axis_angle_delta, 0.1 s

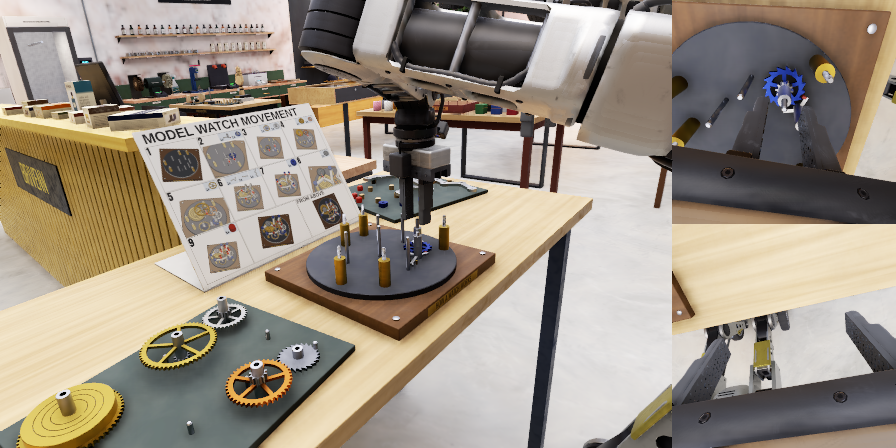R 345 -274 210, 0 0 -100, 0 -100 0, 110. L 438 10 97, 0 -1 -100, -98 19 0, 30. Base. Camera 33 614 363, 66 -66 -36, -72 -68 -7

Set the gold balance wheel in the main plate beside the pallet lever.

right position: 0.0 0.0 0.0
left position: -0.3 2.5 3.2; rotation: 0.58 0.79 -0.21 0.1; gripper: 3.2
